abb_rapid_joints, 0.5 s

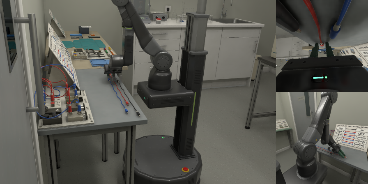R joints 8 43 137 -97 52 -1, 332 -206 17, 0 -79 -62, 100 -1 0, 23. Torso joints 364. Base. Camera 650 1490 590, -27 -89 -38, -96 28 4
MoveAbsJ [8.1,42.7,136.6,-97.2,51.9,-0.7], vmax, fine, tool0;
g_MoveTo 23.5;
Set_torso [364.4];
Set_base [0.0,0.0,0.0];

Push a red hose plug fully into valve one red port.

MoveAbsJ [8.6,43.1,136.7,-98.1,52.0,-0.1], vmax, fine, tool0;
g_MoveTo 0.3;
Set_base [-0.1,0.1,0.0];
